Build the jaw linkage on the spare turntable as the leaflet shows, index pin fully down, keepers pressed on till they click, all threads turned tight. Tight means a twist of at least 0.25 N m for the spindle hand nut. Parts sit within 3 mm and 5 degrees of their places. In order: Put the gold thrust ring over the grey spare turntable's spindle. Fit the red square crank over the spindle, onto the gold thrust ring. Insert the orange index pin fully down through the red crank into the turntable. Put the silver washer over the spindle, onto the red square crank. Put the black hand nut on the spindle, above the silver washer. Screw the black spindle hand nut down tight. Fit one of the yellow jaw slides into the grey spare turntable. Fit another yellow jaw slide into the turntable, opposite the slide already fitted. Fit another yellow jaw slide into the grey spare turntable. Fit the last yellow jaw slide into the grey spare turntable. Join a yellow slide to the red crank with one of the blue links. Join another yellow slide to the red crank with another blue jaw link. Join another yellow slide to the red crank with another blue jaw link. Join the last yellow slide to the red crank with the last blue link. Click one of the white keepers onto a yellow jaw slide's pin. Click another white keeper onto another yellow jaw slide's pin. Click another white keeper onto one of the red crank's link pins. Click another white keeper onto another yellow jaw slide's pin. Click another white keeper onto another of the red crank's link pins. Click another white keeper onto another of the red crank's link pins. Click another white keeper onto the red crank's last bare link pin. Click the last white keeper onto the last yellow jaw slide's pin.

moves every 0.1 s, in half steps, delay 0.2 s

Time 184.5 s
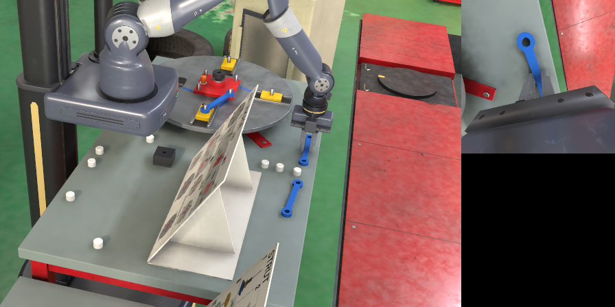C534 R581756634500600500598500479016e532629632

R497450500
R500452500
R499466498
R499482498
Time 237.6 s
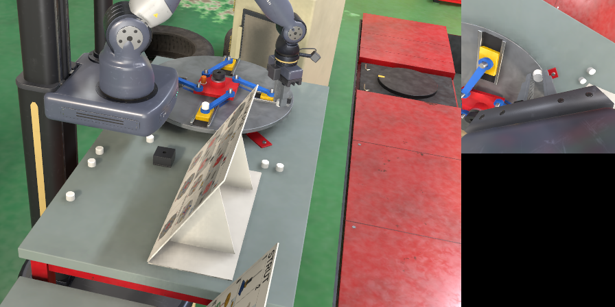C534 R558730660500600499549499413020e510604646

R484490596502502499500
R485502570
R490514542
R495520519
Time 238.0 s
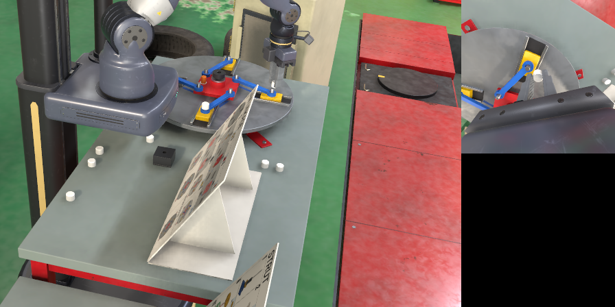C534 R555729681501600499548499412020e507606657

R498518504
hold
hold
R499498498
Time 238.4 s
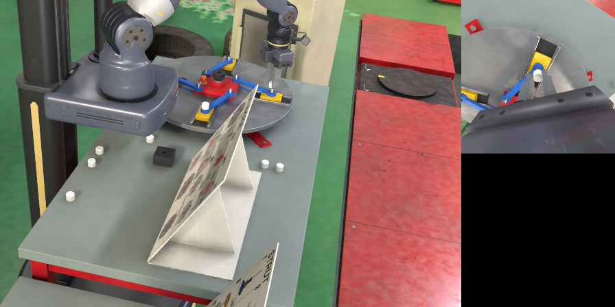C534 R555733683501600500548500412020e509608659

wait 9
R500502497
R502504496501498502500
R500506497
R500506497
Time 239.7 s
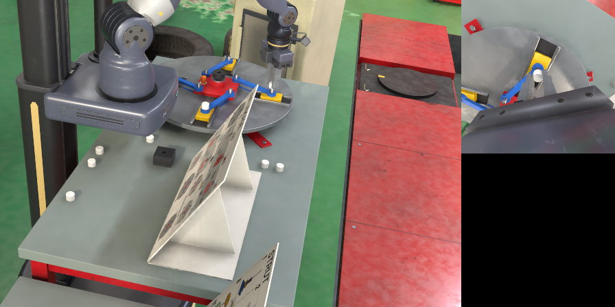C534 R555733683500600500548500412020e509608659

R499508498
R499508498
R497512497
R499512496
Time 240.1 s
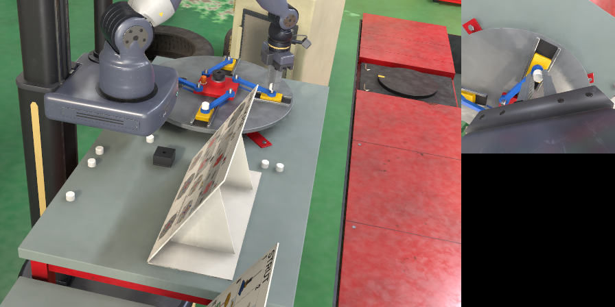C534 R555734684500600501549501413020e510609659

R499510496
R499510496
R499512496
R499514496
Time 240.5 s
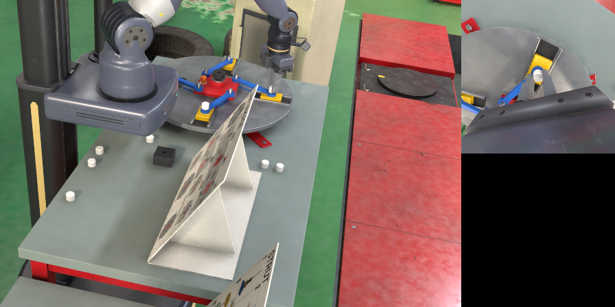C534 R555736684500600501549501413020e511610660

R499518496
R500500497500500500500
hold
hold
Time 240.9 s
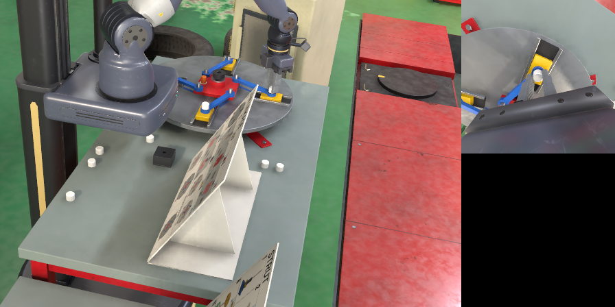C534 R555737684500600501549501413020e511611660

R499498496
hold
hold
R499496496
R499494496
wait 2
R499496496
R499498496498500501510
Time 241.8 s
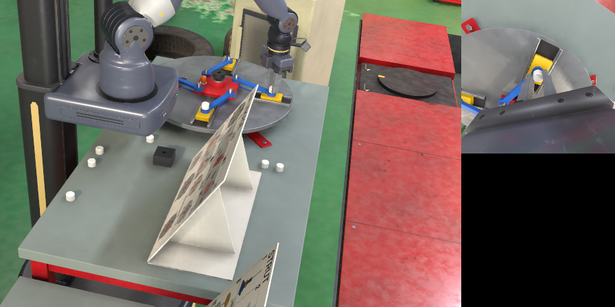C534 R556737684500600501549501413020e511610660

hold
hold
hold
hold
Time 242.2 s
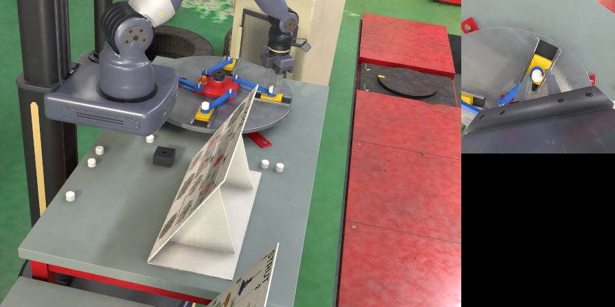C534 R556736683500600501549501413030e511611659

R499488498
R499476496500502500505
R499470483
R498474463500504500500
R500488430499512498500
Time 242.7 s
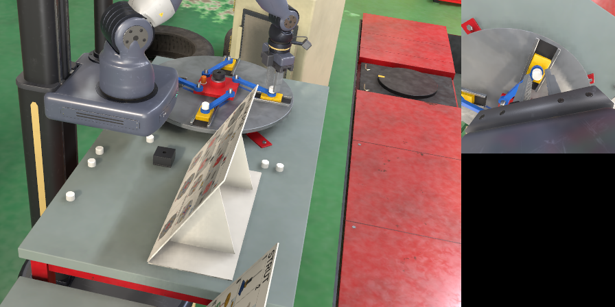C534 R556733683500600500548501412035e509608658

R502498402499522498500
R505504380500532500500
R505504374500536500500
R506504368500540500500
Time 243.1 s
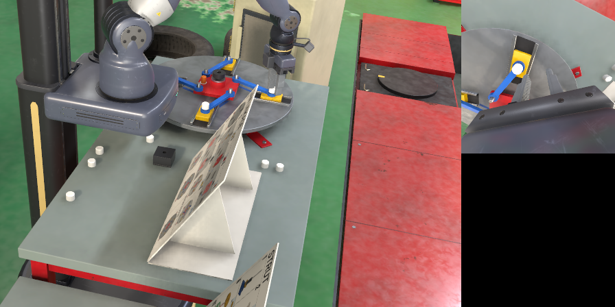C534 R556731666500600500538500407035e510605647

R503504368497542500500
R504508370497542500500
R507514373499540498500
R507520380500536500500
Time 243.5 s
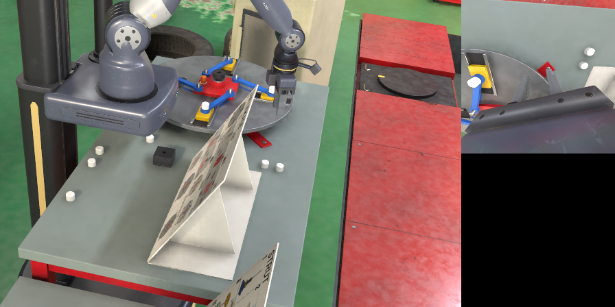C534 R557733638500600500508500400035e512604632

R508524390498528501500
R507522414497518500500
R502518436497512500500
R501512460
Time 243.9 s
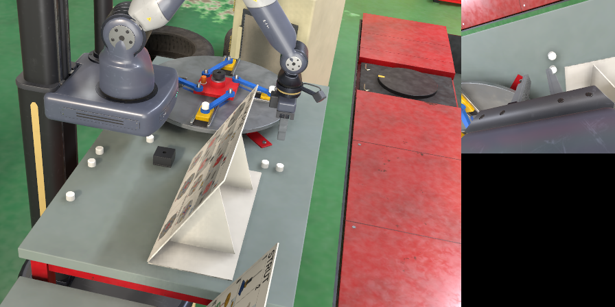C534 R559737614499600500484500401035e515608619

R501508479
R501502492
R499500496
hold
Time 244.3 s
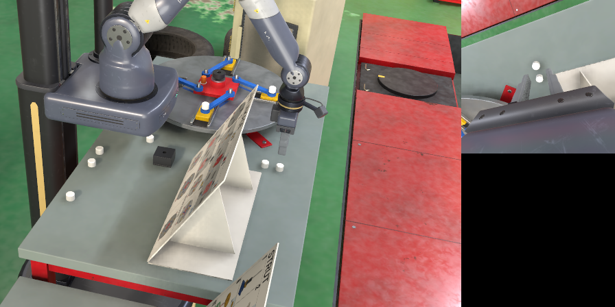C534 R559740606499600499481499402035e517610616

hold
hold
hold
R498498501
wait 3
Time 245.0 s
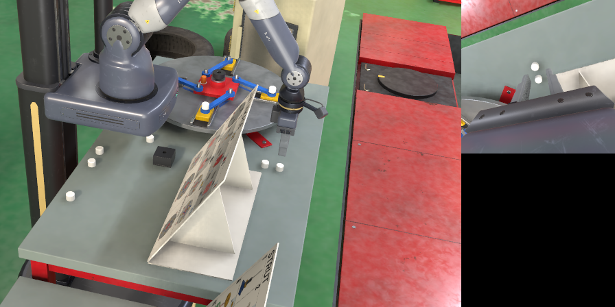C534 R559740606500600499481499402035e517610616

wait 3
R498510504
R498524507
R498544510502500499500
R498554510
R498554507
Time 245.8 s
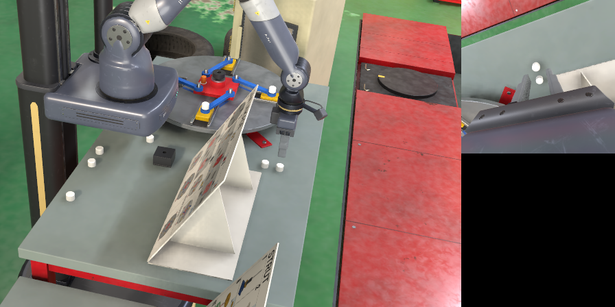C534 R559744607500600499481499402035e520613616

R497544503
R497528500
R497516500
hold
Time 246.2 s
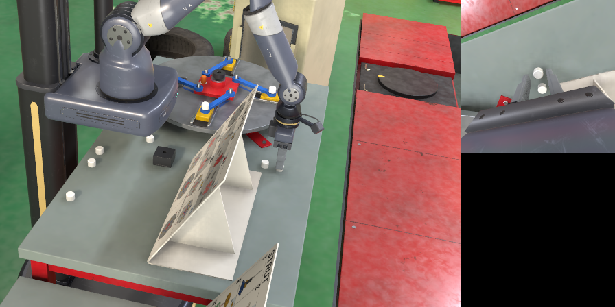C534 R559754608500600500481500402035e525620615

hold
R499498498500500500465
hold
hold
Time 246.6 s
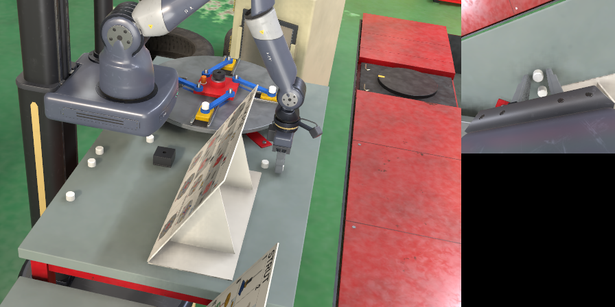C534 R559756609500600500481500402034e526620615

hold
R498496501
R498484501
R499470498
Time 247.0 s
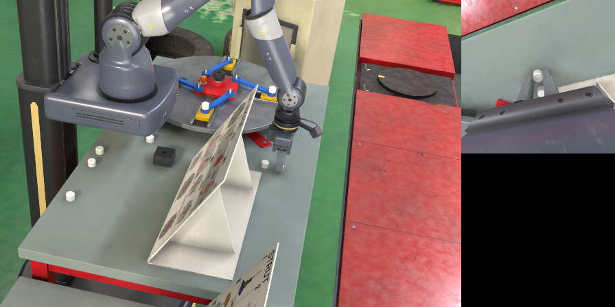C534 R559756608500600500481500402020e526620615

R499458498
R497454500
R497462500
R500474500
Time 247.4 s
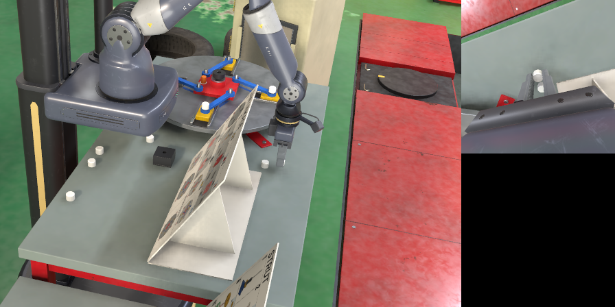C534 R559749608500600500481500402020e521615616

R500488500
hold
hold
R494490508
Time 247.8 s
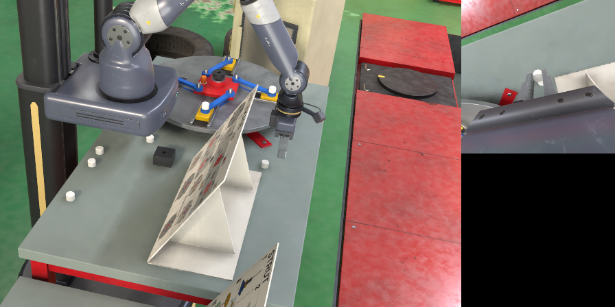C534 R559744608500600500481500402020e519612616

R487478521500498500500
R476464546500492500500
R463456569502484499500
R452454586502474499500
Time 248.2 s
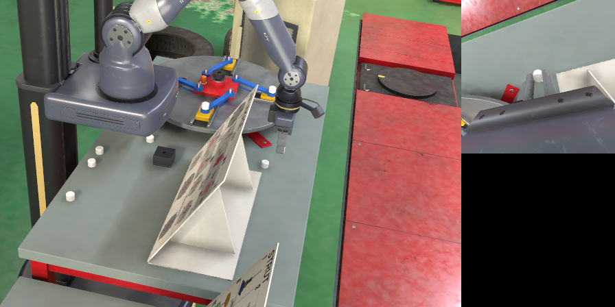C534 R557740614500600500483500401020e516608620

R447456596501468502500
R445466603501464502500
R441476608501460502500
R441486611502460499500
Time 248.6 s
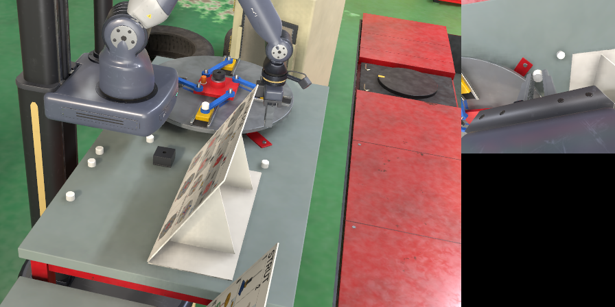C534 R546732634500600500505500400020e506599632

R443490610502462499500
R441490608501464502500
R443488607501466502500
R448488597503472500500
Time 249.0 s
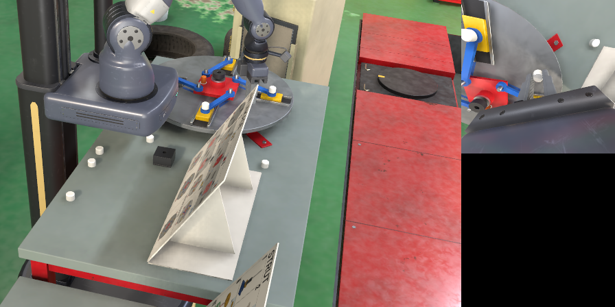C534 R534729657501600500534500406020e498595645

R453490585503480500500
R467504558501490502500
R481516537501496502500
R491520518
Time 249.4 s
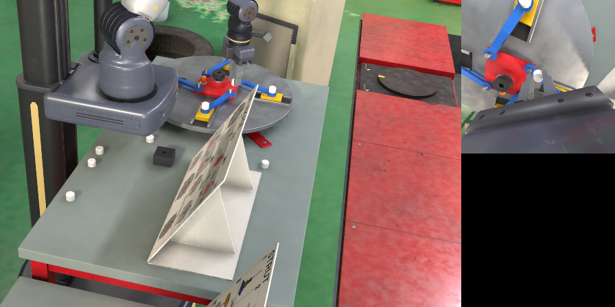C534 R524728675501600500548500412020e492595654

R497518505
hold
R500502497
hold
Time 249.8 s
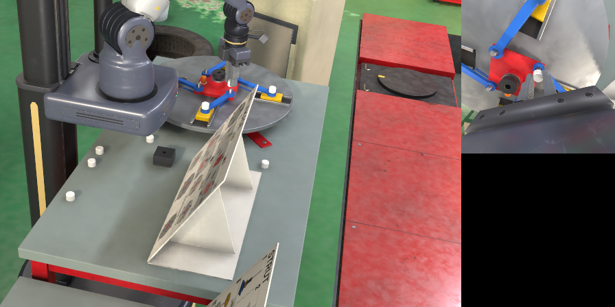C534 R523731678500600501548501412020e494597657

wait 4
R499500496
hold
hold
R499498498
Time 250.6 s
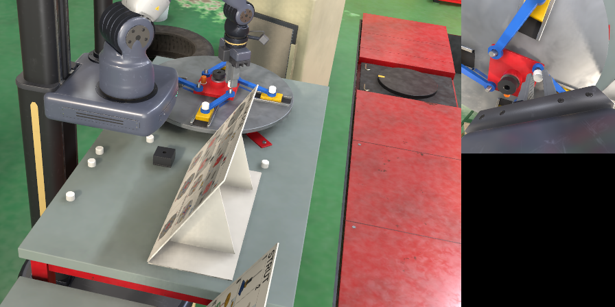C534 R523732677500600501548501412020e494597657

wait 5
R499502498
R499506498
R500508500
R500508500
R499508498
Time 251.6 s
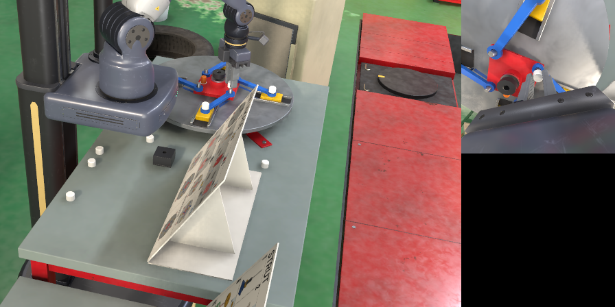C534 R523732677500600501548501412020e495598658

R497508497
R499508498
R499508498
R499510498
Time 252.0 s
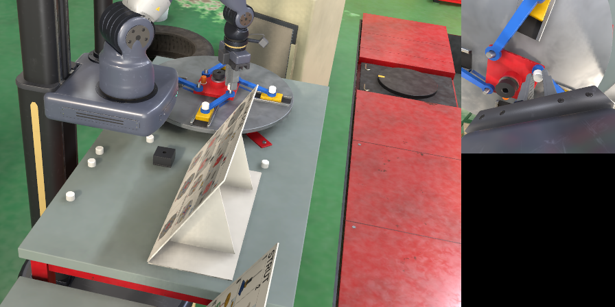C534 R523734677500600501548501412020e496599659

R499510498
R500510497
R500510497
R500512497
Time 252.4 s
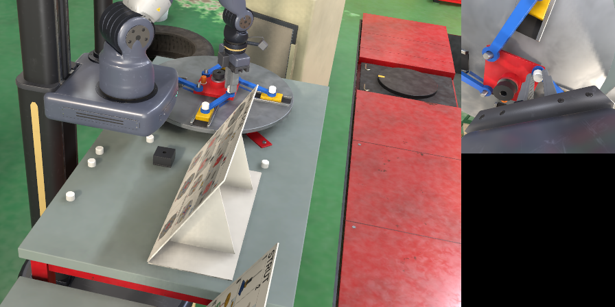C534 R523736678500600501548501412020e497600659

R499514498
R500516497
R500500497
hold
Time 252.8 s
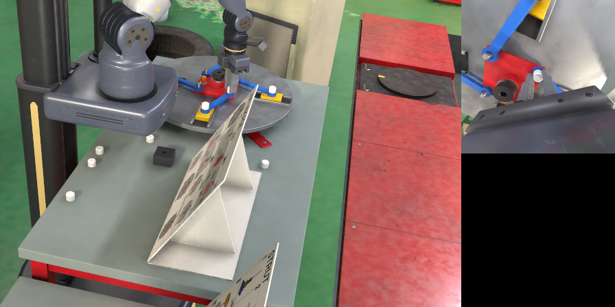C534 R523737678500600501548501412020e498600660

hold
hold
hold
hold
R500496497
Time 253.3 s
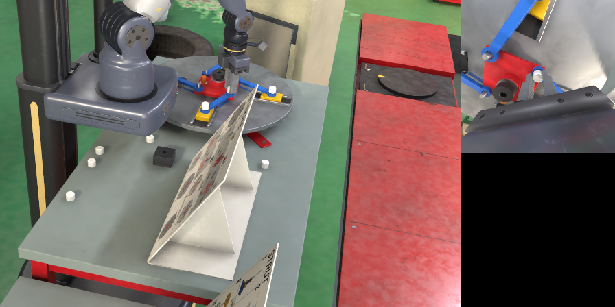C534 R523737678500600501548500412020e498600660

R500494497
hold
hold
R499498498
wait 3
R499498498500500500500
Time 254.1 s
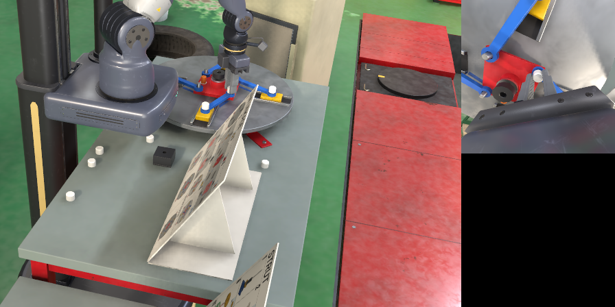C534 R523737678500600501548500412020e498600660

hold
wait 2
R499498498500500500510
hold
hold
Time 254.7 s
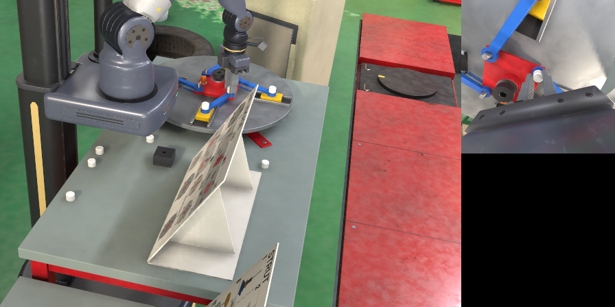C534 R523737678501600500548500412021e498600660

hold
R499496498
R500484497
R499472493500500500505
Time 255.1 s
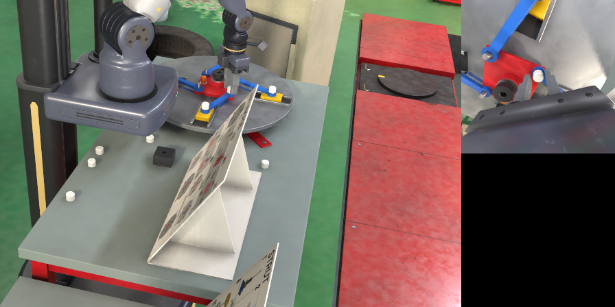C534 R523737678500600500548500412030e497600660

R496464480
R494460461
R490458431
R488456404
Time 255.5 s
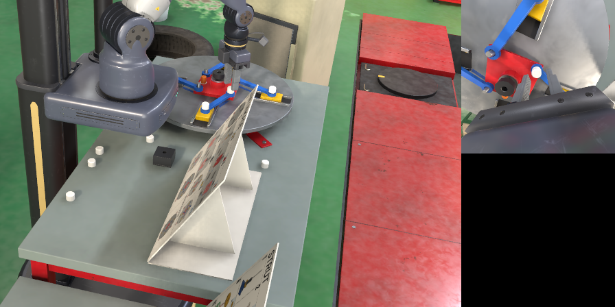C534 R523731675500600500548500412035e492595654

R485458388
R481462383500500500500
R477464381
R474464384
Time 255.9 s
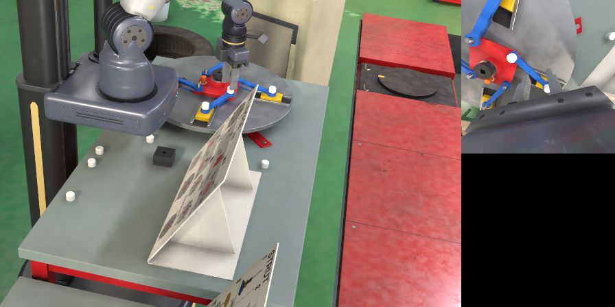C534 R520722654500600501548501412035e483588639

R470464382
R465464381
R459466384
R451468387497504500500
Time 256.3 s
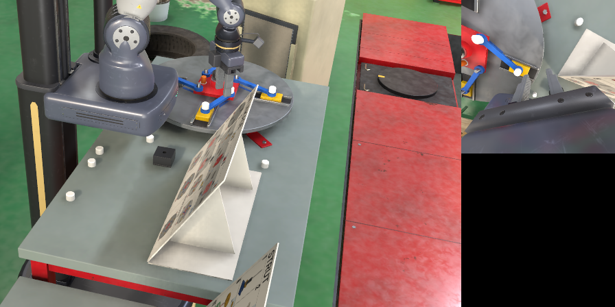C534 R514714630500600502548501412035e469583628

R444470391497514503500
R435472393495526504500
R429478398495534504500
R420484400497540505500
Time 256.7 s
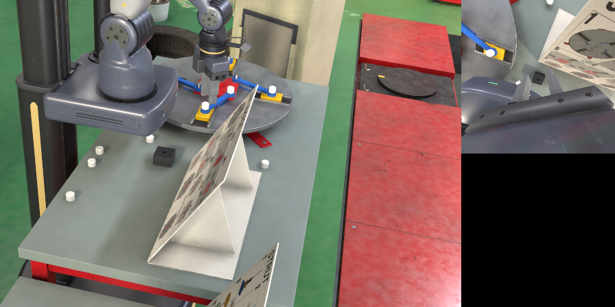C534 R503707606500600501542501409035e456582627

R411492405496544508500
R406500411496546508500
R402512422498548507500
R396522427499550508500
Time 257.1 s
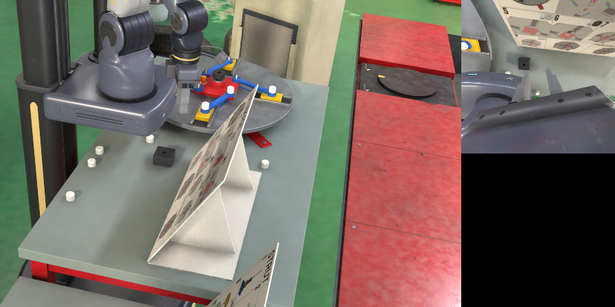C534 R486705586497600501513501401035e453582627

R395532436499550508500
R395540442499550508500
R393550448499550508500
R398558455499546508500
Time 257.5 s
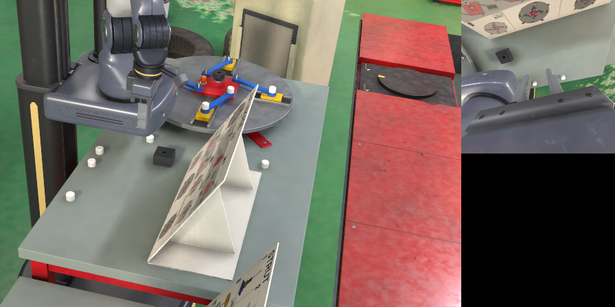C534 R464710572493600503476501403035e455583614

R401566462501542507500
R404572465502540506500
R415574472502532506500
R431574479501524504500
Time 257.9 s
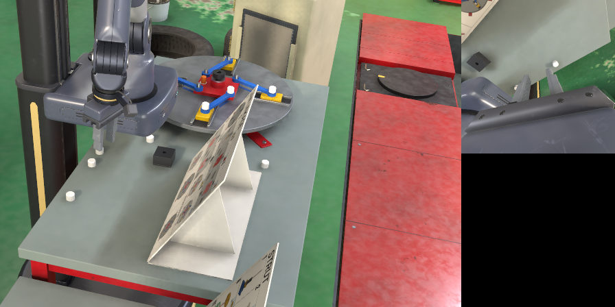C534 R442723563491599507446501416035e449590592

R454564486500514503500
R474550490
R488534495
R496520498
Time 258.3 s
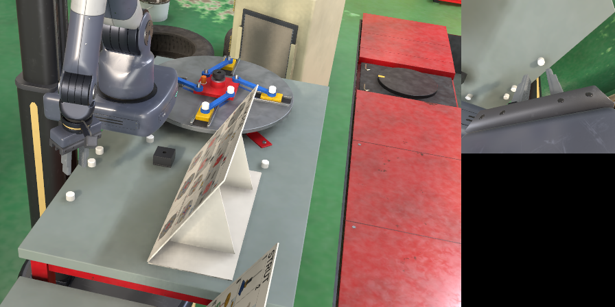C534 R430737559491599510434501425035e440599576

hold
R501502502
hold
hold
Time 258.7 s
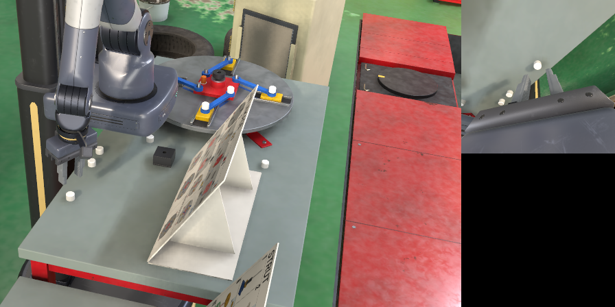C534 R428741559490599509434501425035e439601574

hold
hold
R501500502
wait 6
R501510502
R501524504
R499542506500500503500
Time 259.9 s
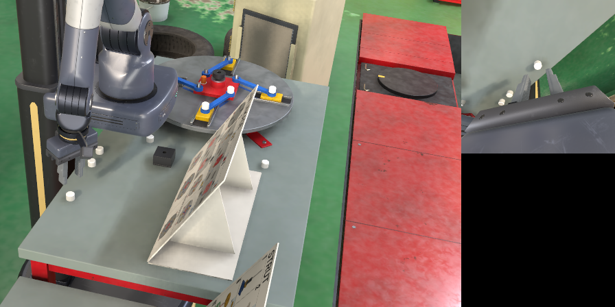C534 R429741559490599509434500425035e439602573

R495554507
R497550505
R497540505
R498528504
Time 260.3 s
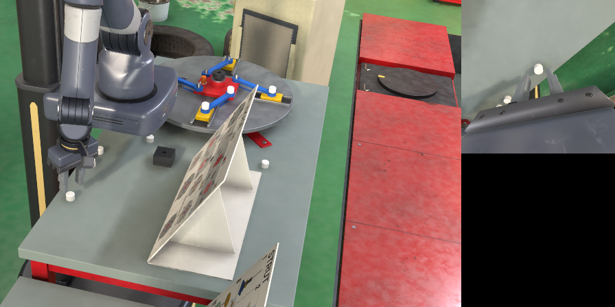C534 R428751560489599509434500425035e437610564

R498516501
R498506501
hold
R501500502
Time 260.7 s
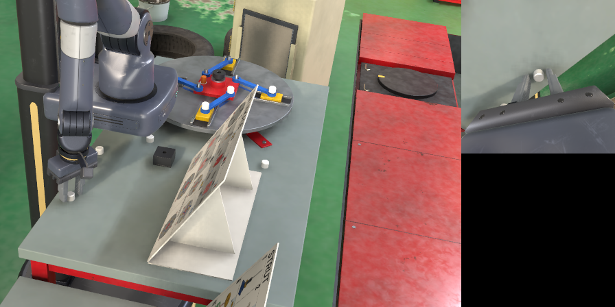C534 R427756560489599509434500425035e436614561

R501500502500500500465
hold
hold
hold
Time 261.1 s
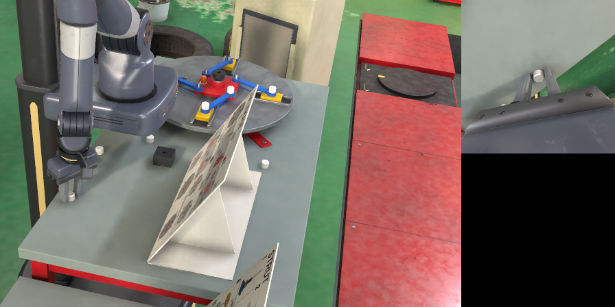C534 R427756560489599509434500425021e436614561

R502496499
R502484499
R503472497
R506460498
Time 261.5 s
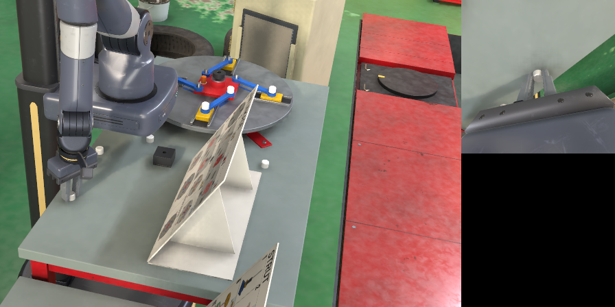C534 R427754560489599509434500425020e436613562

R507454496
R506462498
R503476497
R502488499
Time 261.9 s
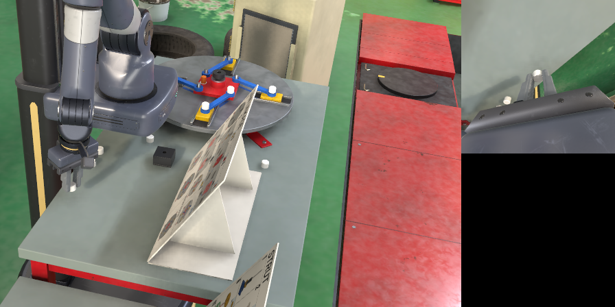C534 R429746559489599509434499425020e439606569

hold
hold
hold
R512490505
R527478511
